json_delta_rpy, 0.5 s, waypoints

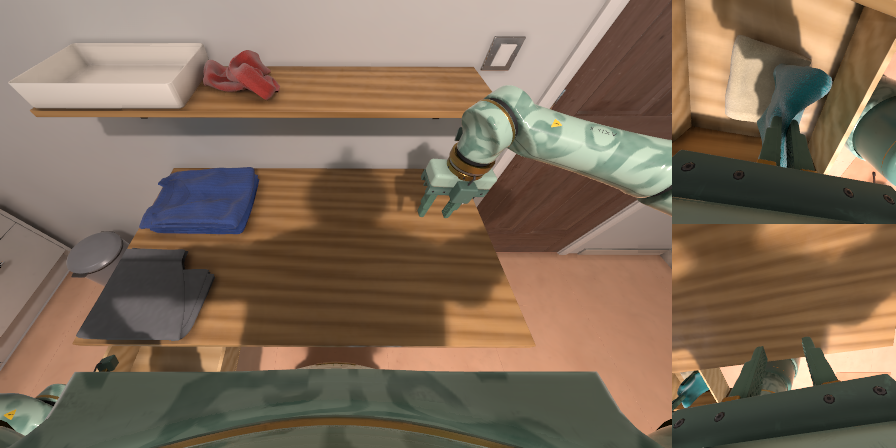R 431 -212 1072, 1 9 -100, 2 -100 -9, 45. L 79 439 777, -1 -7 -100, 1 -100 7, 8. Base. Head 0 54. Camera 105 0 1479, 58 0 -81, 0 -100 0

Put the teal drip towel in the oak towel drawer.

{"right": {"position": {"x": 0.0, "y": -0.1, "z": -0.1}}, "left": {"position": {"x": -0.9, "y": 66.8, "z": -65.6}, "rotation": {"roll": -2.3, "pitch": -0.4, "yaw": 0.0}, "grip": 0.04}, "base": {"forward": 0.1, "left": -0.1, "turn_left": 0.0}}
